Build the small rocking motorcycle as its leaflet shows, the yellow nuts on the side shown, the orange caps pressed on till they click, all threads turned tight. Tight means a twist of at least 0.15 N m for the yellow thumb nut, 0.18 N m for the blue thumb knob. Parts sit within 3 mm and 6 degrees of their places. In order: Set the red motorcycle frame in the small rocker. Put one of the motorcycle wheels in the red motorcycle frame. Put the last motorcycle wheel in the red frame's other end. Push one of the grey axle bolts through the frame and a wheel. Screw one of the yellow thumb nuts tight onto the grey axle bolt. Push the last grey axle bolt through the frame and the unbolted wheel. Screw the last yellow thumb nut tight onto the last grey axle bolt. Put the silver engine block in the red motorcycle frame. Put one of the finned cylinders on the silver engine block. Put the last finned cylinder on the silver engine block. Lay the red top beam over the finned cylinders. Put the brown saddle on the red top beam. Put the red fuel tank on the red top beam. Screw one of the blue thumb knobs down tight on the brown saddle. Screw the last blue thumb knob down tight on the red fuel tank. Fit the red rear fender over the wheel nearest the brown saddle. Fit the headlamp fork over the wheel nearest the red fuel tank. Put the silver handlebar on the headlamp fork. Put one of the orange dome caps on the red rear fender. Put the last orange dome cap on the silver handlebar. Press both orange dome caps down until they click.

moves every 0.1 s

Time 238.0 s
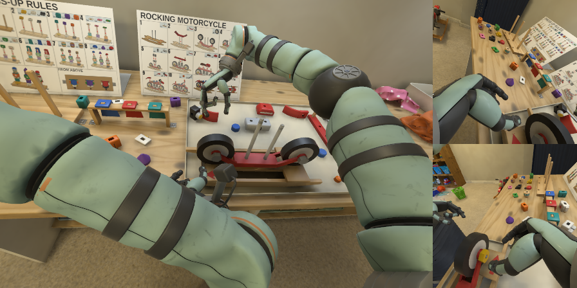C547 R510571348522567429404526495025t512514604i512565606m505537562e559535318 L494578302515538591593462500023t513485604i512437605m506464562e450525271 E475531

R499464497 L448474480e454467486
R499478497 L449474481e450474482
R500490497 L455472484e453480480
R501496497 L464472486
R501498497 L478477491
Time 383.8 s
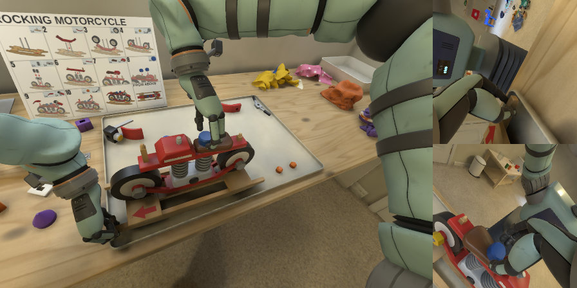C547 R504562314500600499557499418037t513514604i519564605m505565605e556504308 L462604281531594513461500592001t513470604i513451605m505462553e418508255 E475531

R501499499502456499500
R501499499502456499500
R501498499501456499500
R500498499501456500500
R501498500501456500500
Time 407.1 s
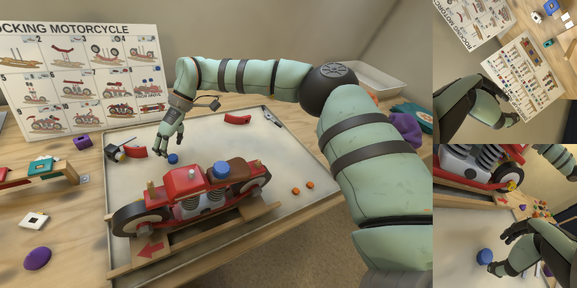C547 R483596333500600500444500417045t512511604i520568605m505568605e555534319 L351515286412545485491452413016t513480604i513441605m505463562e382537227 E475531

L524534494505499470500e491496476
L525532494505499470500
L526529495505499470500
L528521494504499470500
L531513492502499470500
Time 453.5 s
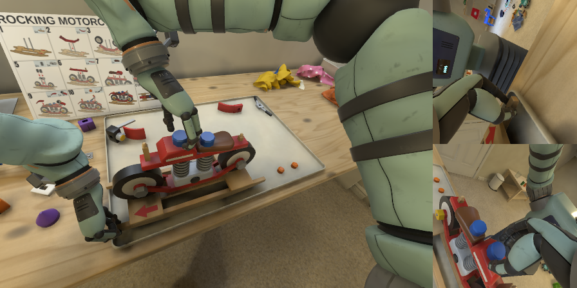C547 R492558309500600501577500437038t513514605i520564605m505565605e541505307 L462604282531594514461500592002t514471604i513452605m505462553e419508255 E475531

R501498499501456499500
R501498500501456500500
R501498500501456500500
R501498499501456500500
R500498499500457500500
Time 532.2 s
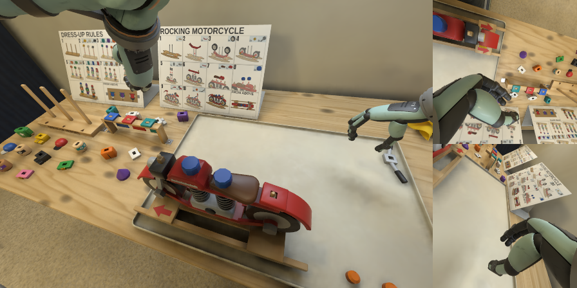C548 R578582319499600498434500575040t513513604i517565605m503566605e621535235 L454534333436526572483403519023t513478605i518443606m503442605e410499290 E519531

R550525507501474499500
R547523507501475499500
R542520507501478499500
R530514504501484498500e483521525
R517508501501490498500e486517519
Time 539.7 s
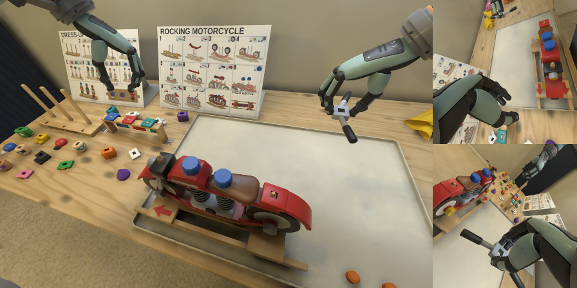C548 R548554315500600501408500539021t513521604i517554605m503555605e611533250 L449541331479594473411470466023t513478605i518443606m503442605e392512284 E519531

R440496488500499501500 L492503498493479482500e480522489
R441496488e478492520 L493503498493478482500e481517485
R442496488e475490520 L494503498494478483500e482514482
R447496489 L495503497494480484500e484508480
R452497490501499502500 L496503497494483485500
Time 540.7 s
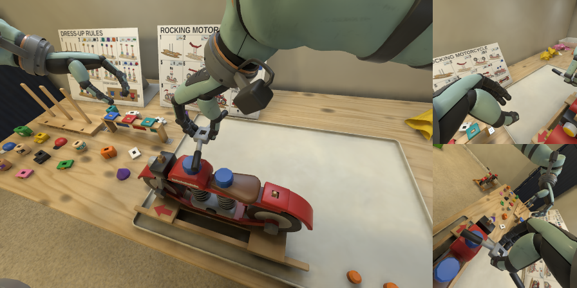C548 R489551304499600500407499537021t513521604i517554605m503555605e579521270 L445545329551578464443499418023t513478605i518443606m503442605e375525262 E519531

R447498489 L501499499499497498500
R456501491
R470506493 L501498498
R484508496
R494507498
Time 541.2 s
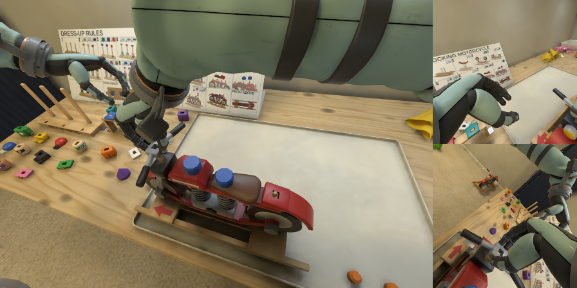C548 R468554300499600500407499537021t513521604i517554605m503555605e561519273 L445545329554576464445500416023t513478605i518443606m503442605e375525262 E519531

R500505499
hold
Rt501515496i500491497m500497499
hold
hold
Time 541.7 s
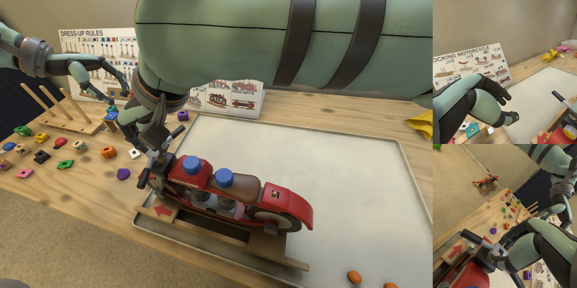C548 R468555300498600501407498537021t512521604i517554605m503555605e561520273 L445545329554576464445500416023t513478605i518443606m503442605e375525262 E519531

hold
hold
R502499499
hold
hold
R501498498
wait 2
R501498498501499500500
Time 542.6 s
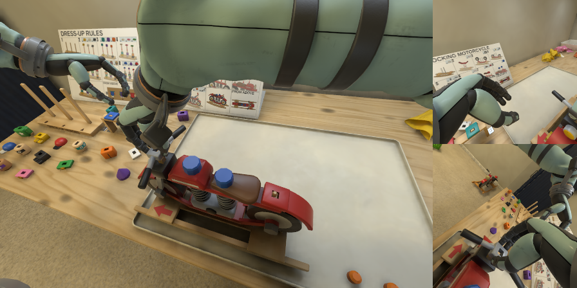C548 R468555300498600501407498537021t512521604i517554605m503555605e562520273 L445545329554576464445500416023t513478605i518443606m503442605e375525262 E519531

R502497496502499500500
R502498496
R501500497
R501502498
R501503498
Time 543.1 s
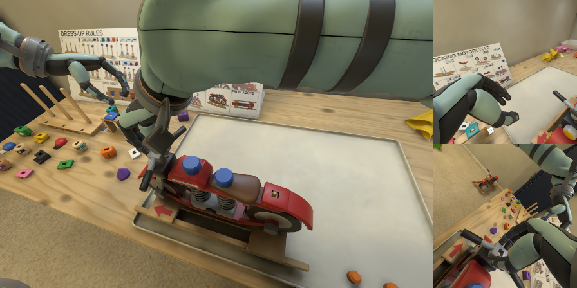C548 R469556299498600502407497536021t512521604i517554605m503555605e562521273 L445545329554577464445500416023t513478605i518443606m503442605e375525262 E519531

R501503498
R501504498501500500500
R500504498
R500503499
R501504499
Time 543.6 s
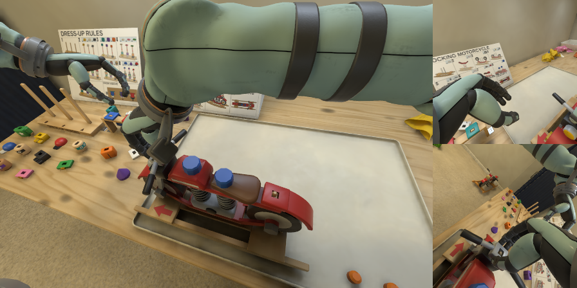C548 R469558299498600503407497536021t512521604i517555605m503555605e563522274 L445545329554577464445500416023t513478605i518443606m503442605e375525262 E519531

R501504499
R501503499
R501502498
hold
hold
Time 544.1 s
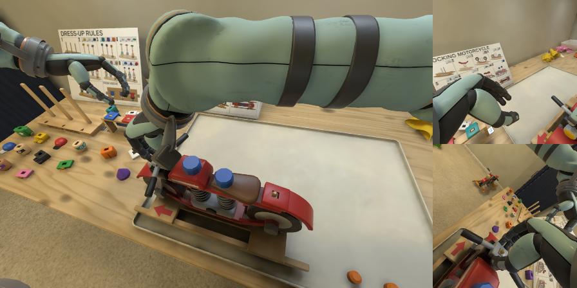C548 R469560299498600503407497536022t512521604i517555605m503556605e563523274 L445545329554576464445500416023t513478605i518443606m503442605e375525261 E519531

Rt501511497i500492498
Rt501504499i500497499m500499500
Rt500499500i500501500m500501500
Rt500499500i500501500m500501500
Rt500498500i500502500m500502500
Rt500498500i500502500m500502500
Rt500495500i500506500m500505500
Rt500494500i500508500m500507500
Rt500496500i500506500
hold
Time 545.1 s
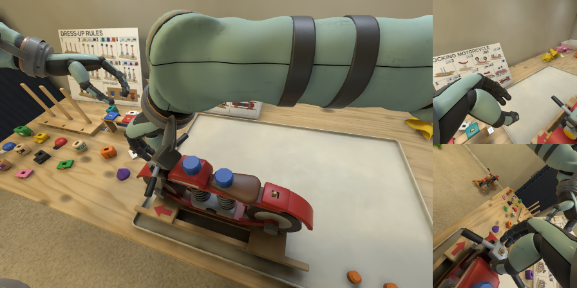C548 R469561299498600503407497536037t512514604i517564606m503564605e563523274 L445545329554577464445500416023t513478605i518443606m503442605e375525262 E519531

hold
hold
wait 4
R501496499
R501490499
R500483498
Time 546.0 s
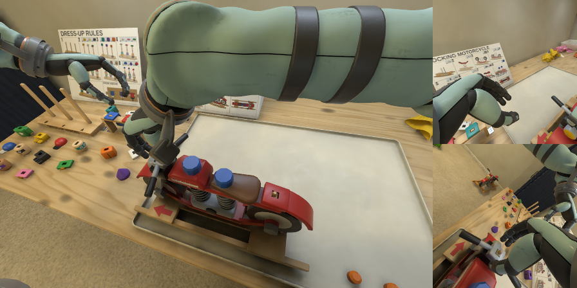C548 R469559299498600503407497536038t512514604i517565606m503565605e563522274 L445545329554576464445500416023t513478605i518443606m503442605e375525261 E519531

R500478498
R501475498
R501479499
R501486499
R501493499
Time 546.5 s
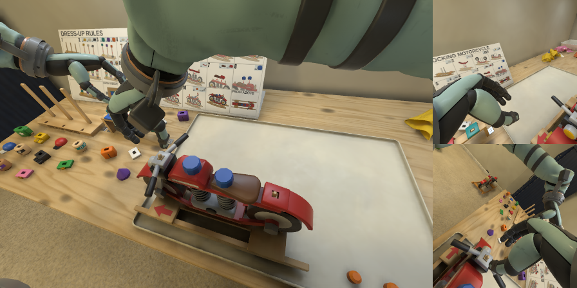C548 R469548299498600503407497536038t512514604i517565606m503565605e562517272 L445545329554576464445500416023t513478605i518443606m503442605e375525262 E519531

hold
hold
R500498498
B492500500
B477499500
B463499501
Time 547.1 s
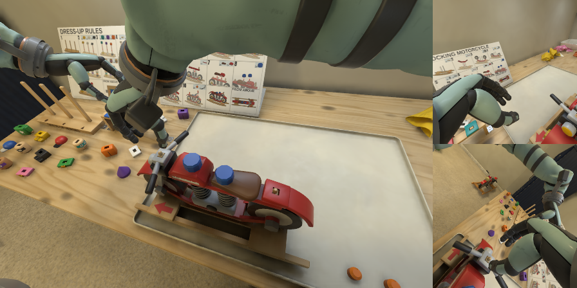C548 R469548299498600502407497536038t512514604i517565606m503565605e560516268 L445546329553576464445499416023t513478605i518443606m503442605e374525257 E519531

B454499501
B451499501
B457499501
B469499500
R504502506499500501500 B484499500
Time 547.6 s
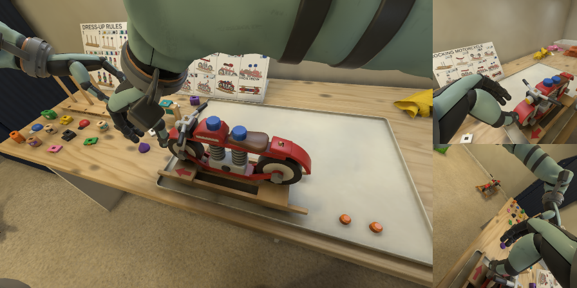C547 R469548300498600504407497536038t512514604i517565606m503565605e563518275 L446545330554577465445500417023t513478605i518443606m503442605e376526265 E519531

hold
hold
R500498499
hold
hold
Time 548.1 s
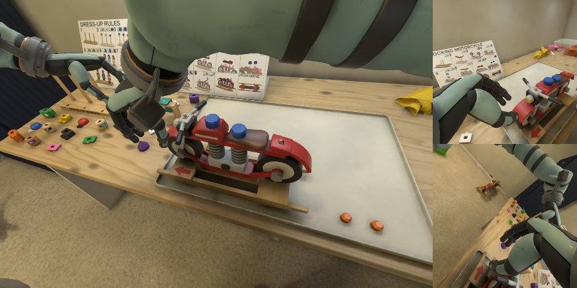C548 R469548299498600503407497536038t512514604i517565606m503565605e562517272 L445545329554576464445499416023t513478605i518443606m503442605e375525261 E519531

hold
hold
hold
hold
hold
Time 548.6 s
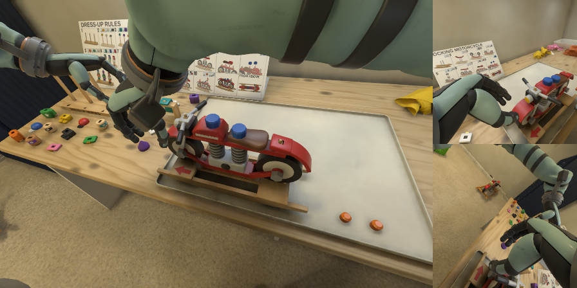C548 R469548299498600503407497536038t512514604i517565606m503565605e562517272 L445545329554576464445499416023t513478605i518443606m503442605e375525261 E519531

Rt501498500i500503500m501501500
Rt500492501i501510501m501506501
Rt500483501i502515501m501515501
Rt500480499i502520499m501521500
Rt501483498i502513498m502519499
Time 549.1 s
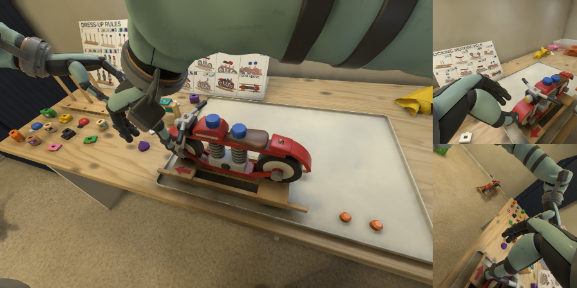C548 R469548299498600503407497536061t512502606i519577607m504575607e562517272 L445545329554577464445500416023t513478605i518443606m503442605e375525262 E519531

Ri501509498
Rm501505499
hold
Rt500505501i500496501m500499500
R506501498t500511501i500490501m500493500
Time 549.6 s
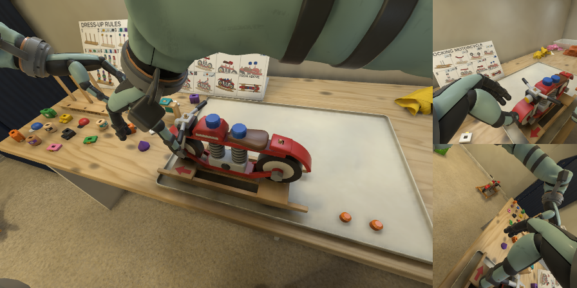C548 R469548299498600503407497536081t513492604i520586605m506589605e562517272 L445545329554576464445500416023t513478605i518443606m503442605e375525262 E519531

R513504497t499515501i500488501m500488500
R526509495500499500500t499512500i500489500m500488500
R538515492500498500500t500511500i500490500m500488500
R546519491499497499500t500512500i500490500m500488500
R551520491499497499500t500506500i500489500m500488500
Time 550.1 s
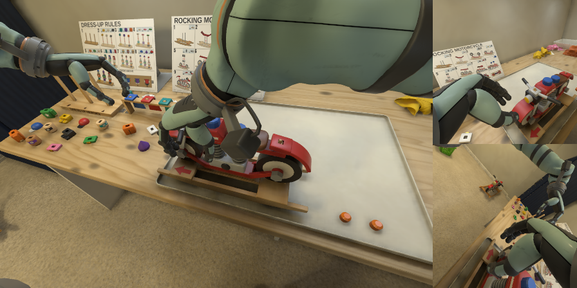C548 R487556296497600503406497533046t513511605i520569606m506570605e578523270 L445545329554576464445500416023t513478605i518443606m503442605e375525262 E519531

R552521490499497499500t500505500i500496500m500495500
R553522490499497499500t500503500i500495500m500495500
R553522490499497499500t500502500i500498500m500499500
R553522490499497499500t500499500
R553523490499497499500t500501500i500498500m500499500
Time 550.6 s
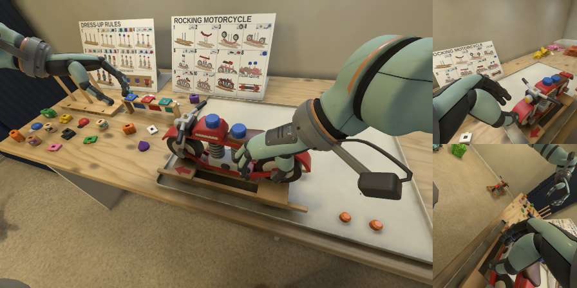C548 R513568292497600502404497529037t513514605i520563606m505565605e604535258 L445545329554576464445500416023t513478605i518443606m503442605e375525261 E519531

R553523491499497498500t500507499i500496499m500496499
R553522491499497498500t500501500i500499500m500499500
R553522490499497499500t500501500i500501500m500499500
R553522490499497499500t500498500
R553522490499497499500
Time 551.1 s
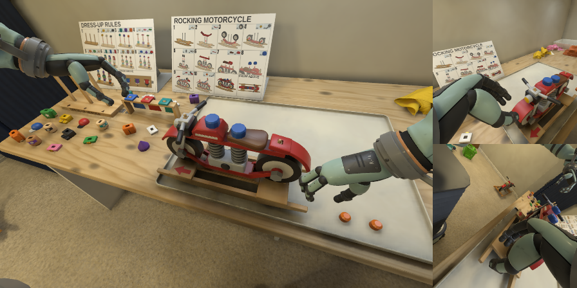C548 R545582287498600501403498523034t513516604i520562606m505563605e622545237 L445545329554576464445500416023t513478605i518443606m503442605e375525262 E519531

R553522491499497499500
R553523491
R550521491500498499500
R545518492500497499500e506498476
R535514494
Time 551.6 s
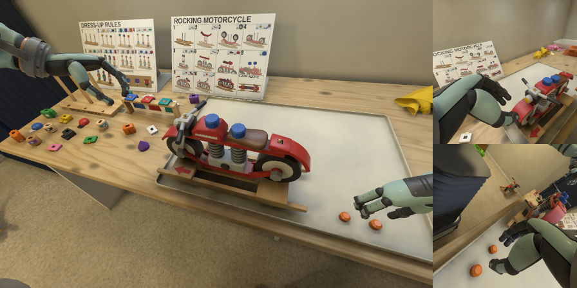C548 R572594282499600501402499519034t513516604i520562606m505563605e629546217 L445545329554577464445500416023t513478605i518443606m503442605e374525262 E519531

R523509496499499499500
R511504497
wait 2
R500498499
hold
R500500499
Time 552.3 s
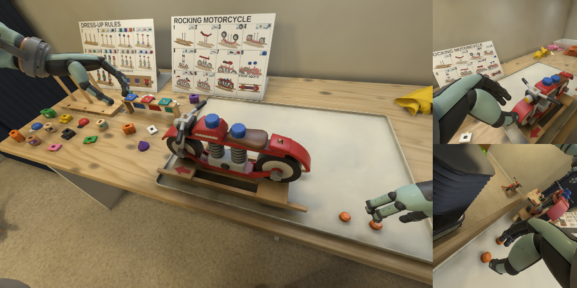C548 R576596282500600500402500518034t513516604i520562606m505563605e629546214 L445545329554577464445500416023t513478605i518443606m503442605e375525262 E519531

R500505500501499500500
R501510500501498500500
R501515499500498499500
R501517499
R500515500
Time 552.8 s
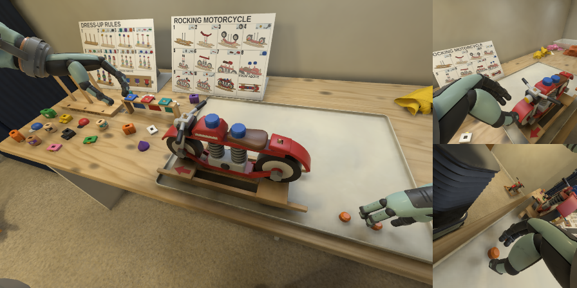C548 R576604282500600500401500516034t513516604i520562606m505563605e629550215 L445545329554577464445499416023t513478605i518443606m503442605e375525262 E519531

R500512499
R500508499
R500504499
hold
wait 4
R499499499
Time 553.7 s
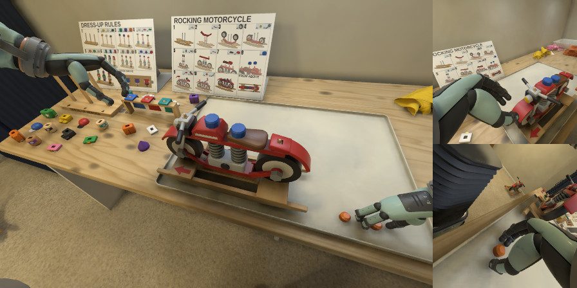C548 R576607282500600500401500515034t513516604i520562606m505563605e629552215 L445545329554577464445500416023t513478605i518443606m503442605e375525262 E519531

hold
hold
Rt500502500i500498500m500498500
Rt500505500i500495500m500495500
hold
Rt500504500i500494500m500495500
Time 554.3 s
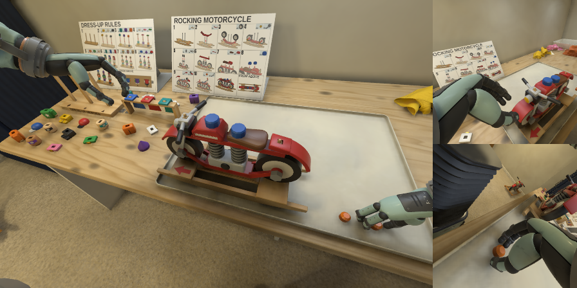C548 R576607282500600500401500515027t513519604i520559606m505559605e629552215 L445545329554577464445500416023t513478605i518443606m503442605e375525262 E519531

Rt500504500i500494500m500495500
Rt500504500i500494500m500495500
Rt500504500i500493500m500495500
Rt500504500i500493499m500495500
Rt500504500i500493499m500495500
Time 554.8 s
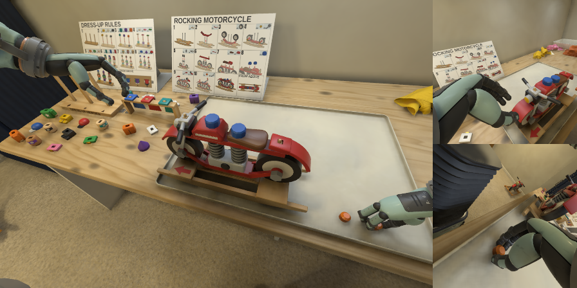C548 R576607282500600500401500515015t513524605i520551606m505552606e629552216 L445545329554577464445500416023t513478605i518443606m503442605e375525262 E519531

R500499499t500499500i500497499m500495500
Rt500504499i499497499m500499499
Rt501509497i499496498m500498498
Rt501514496i499495498m500497498
hold
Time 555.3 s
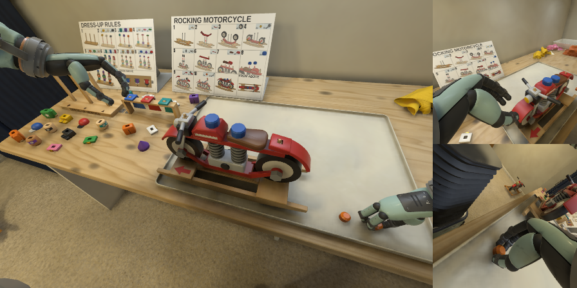C548 R576607282500600500401500515013t512525604i521550605m506551605e629552216 L445545329554577464445500416023t513478605i518443606m503442605e375525262 E519531

Rt501511497i498494498
Ri498493498m499496498
hold
hold
Lt500503500i500497500m500499500
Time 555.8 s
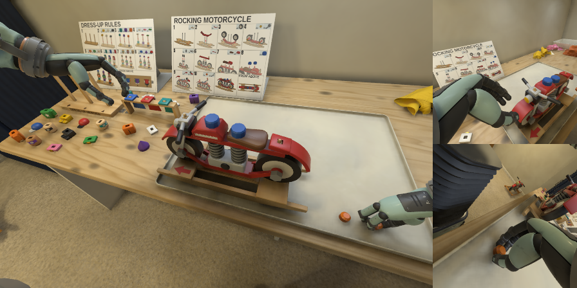C548 R576607282500600500401500515012t512525604i520550605m505550605e629552216 L445545329554577464445500416023t513478605i518443606m503442605e375525262 E519531

Lt500511501i501487502m500492502
Lt500522501i501476501m501481502
Lt500526499i502474499m502474501
Lt500523497i501482497m502476498
Li501490497
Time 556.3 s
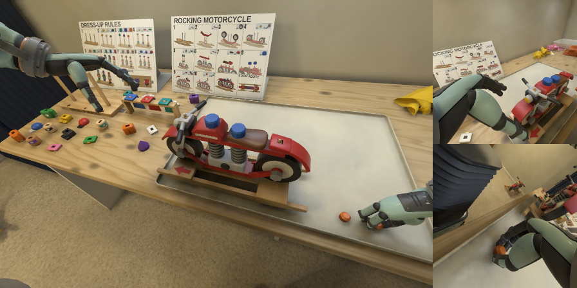C548 R576607282500600500401500515012t512525604i520550605m505550605e629552216 L445545329554577464445500416075t512504605i520415606m505418607e375525262 E519531

hold
hold
Lm500499500
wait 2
R500495499 L507499496501500501500t500498500i500502500m500503500
R500491499 L516500493502500502500t500493501i500507500m500508500
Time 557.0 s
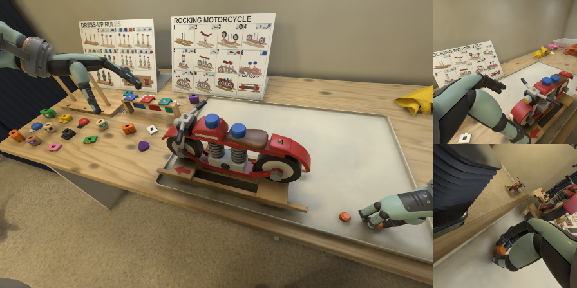C548 R576607282501600500401501515012t512525604i520550605m505550605e629552215 L446545329553577465445500416081t512510603i520413605m505411605e375525262 E519531

R502484498500501501500 L530501488503501504500t500488501i500511500m500513500
R504476497499503502500 L542502483504502506500t500485501m500513500
R510469495498508504500 L550503480505502507500t500486500i500510499m500513500
R517466493496513506500 L555503479506501507500t500487500i500512500m500512500
R524466490494519508500 L556503478506501507500t500493500i500509500
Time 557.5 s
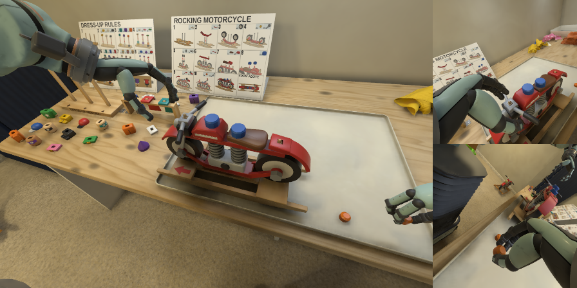C548 R581591280493600496405494531012t512525604i520550606m505550605e630544209 L472548320541586471443500418047t513490604i520431605m505431605e379522270 E519531

R527469488493522509500 L554503478506502506500t500495500i500503500m500502500
R523475490494519508500 L544502482505502505500t500499500i500501500m500501500e525487530
R517480492495515507500 L534501486504501504500t500497500i500504500m500504500
R514483493496513506500 L529501488503500503500t500501500i500501500m501500500
R514484493496512505500e499500486 L527502489503501503500t500495500i500502500m500502500
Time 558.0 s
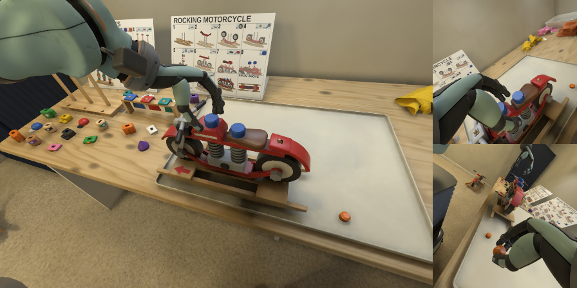C548 R592579275477597491421487560012t512525604i520550606m505550605e628532195 L494550311532592477441501419040t513487604i520435605m505435605e391515285 E519531

R514484493496512505500e501513487 L527501489503501503500t500498500i500502500m500502500
R514484492496512505500e501516486 L527501489503501503500t500497500i500501500m500502500
R514484492496512505500e501516487 L527501489503501504500t500493499i500504499m500504499
R515483492496513505500e501516488 L528501488503501504500t500498500i500501500m500501500
R520477489495517507500 L538502484504501505500t500501500i500499500m500499500
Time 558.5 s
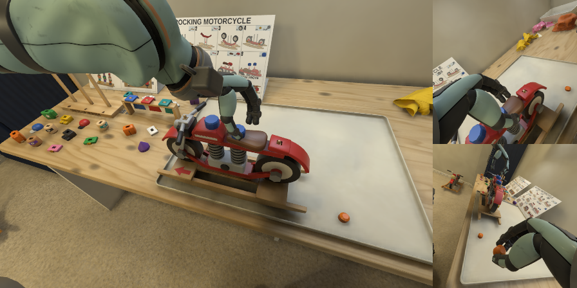C547 R600571272465593491441485579012t512525604i520550606m505550605e628539187 L510553306524595482439500421031t513482604i520438605m505438605e407509295 E519531

R525470486493522509500e499524482 L549504480505501506500i500499501m500499501
R528468485492524510500 L554505479506501506500t500502500
R529469485493525511500 L555508479506502507500
R527468485493524510500 L549515480506502506500
R526467486492523510500 L541524482505501505500
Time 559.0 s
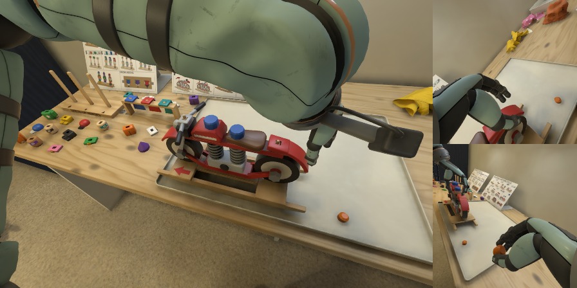C547 R616555264445583500486491599012t512525604i520550606m505550605e626547177 L538560296510599491437500423035t513484604i520437606m505437605e444500301 E519531

R523468487493522510500 L534535486504501504500
R520473489494520508500 L530544488504501503500
R514480492495514505500 L529548489504501503500
R508486495497508503500 L528548489503501503500
R503493498499504502500 L525546490503501503500
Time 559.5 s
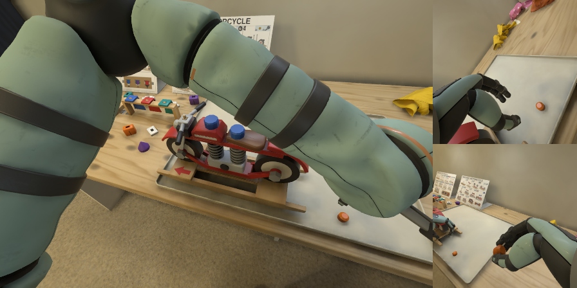C547 R625544260436576510515500599012t512525604i520550606m505550605e625545173 L555585289502600497435499424035t513484604i520437606m505437605e473509300 E519531

L522540491503501502500
R498497499 L516529493502500501500
L509518495501500501500
L503507498
hold
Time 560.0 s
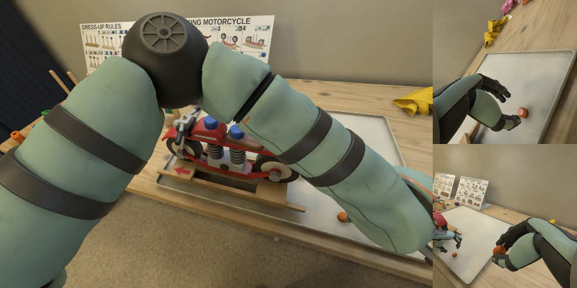C547 R625544260436576510515500599012t512525604i520550606m505550605e625545173 L562597287499600500435500424035t513484604i520437606m505437605e485519297 E519531

L498499500
hold
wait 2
R498498499 L498498500
R497498499 L497498500
hold
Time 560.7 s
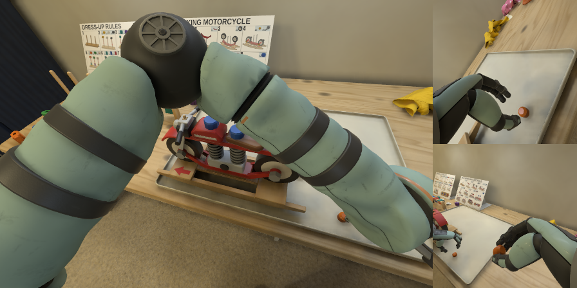C547 R624544260436576510515499599012t512525604i520550606m505550605e625545173 L561597287500600500435500424035t513484604i520437606m505437605e485519297 E519531

hold
L499503500
L499508500500500499500
L499513500
L499517500e507510499
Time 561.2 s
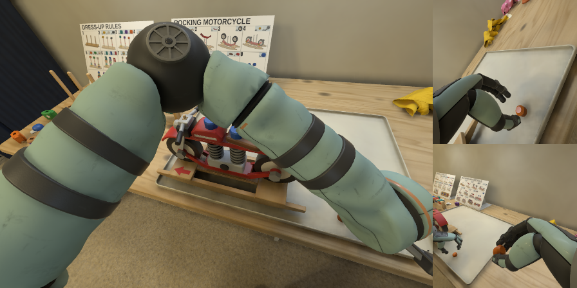C547 R624544260436576510515499599012t512525604i520550606m505550605e625545173 L561601287500600500435500424035t513484604i520437606m505437605e486522298 E519531

L499516500e507511499
L499513499
L499509499
L499505499
L499501499
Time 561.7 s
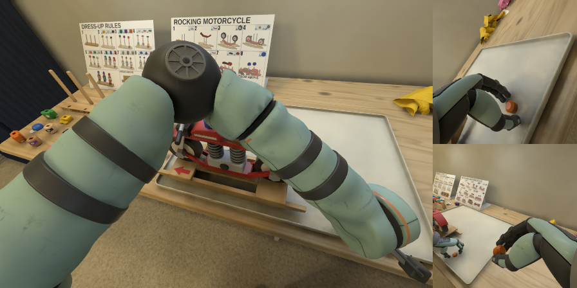C547 R624543260436576510515499599012t512525604i520550606m505550605e625545173 L561608287500600500435500424035t513484604i520437606m505437605e488526298 E519531

hold
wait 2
Lt500498501i500504500m500503500
Lt500495501i500506500m500505500
Lt500495500i500506500m500505500
Lt500494500i500506500m500506500
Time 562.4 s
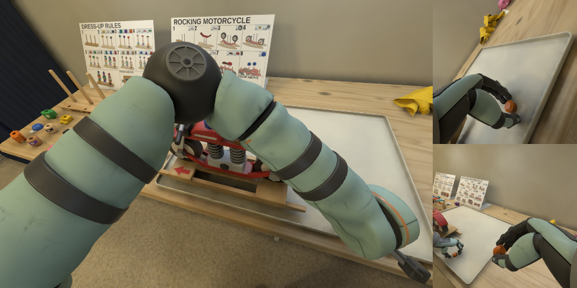C547 R624543260436576510515499599012t512525604i520550606m505550605e625545173 L561608287500600500435500424027t513481605i520442606m505441605e488526298 E519531

Lt500493500i500506500m500506500
Lt500495500i500506500m500506500
Lt500495500i500507500m500506500
Rt502511497m500497499 Lt500498500i500503500m500506500
Li500501499m500504499
